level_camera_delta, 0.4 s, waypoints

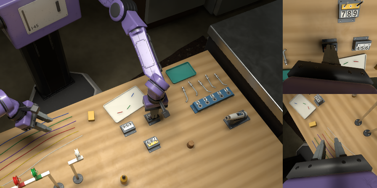R -306 1057 489, 57 82 2, 4 0 -100, 30. L 112 1146 592, 2 100 -7, -97 0 -23, 2. Camera 1199, 4 86 52, 100 -5 0

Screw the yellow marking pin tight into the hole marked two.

R500500500 L500500500500461500515
